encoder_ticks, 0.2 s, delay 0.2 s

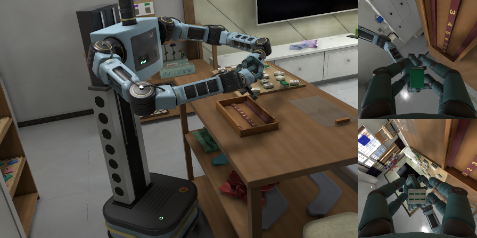R joints 64 27 -70 78 -52 44 -26, 549 75 161, 6 96 -29, -68 -17 -71, 44, tips 19 -30 131, 19 30 131, -19 30 131, -19 -30 131. L joints 63 51 -69 82 146 -65 -128, 520 106 162, -5 -95 -30, 69 19 -70, 24, tips 19 20 131, 19 -20 131, -19 -21 131, -19 21 131. Torso joints 604. Base. Camera 963 -1229 648, -46 78 -42, 88 46 -11
2771,2358,1257,2939,1460,2545,1748,44,19,-30,131,19,30,131,-19,30,131,-19,-30,131,2766,2630,1262,2977,3706,1307,594,24,19,20,131,19,-20,131,-19,-21,131,-19,21,131,604,0,0,2048

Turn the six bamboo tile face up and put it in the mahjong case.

2768,2355,1259,2937,1459,2541,1743,33,19,-25,131,19,23,131,-19,24,131,-19,-24,131,2766,2631,1262,2978,3705,1307,595,24,19,20,131,19,-20,131,-19,-11,129,-19,11,128,604,0,0,2048
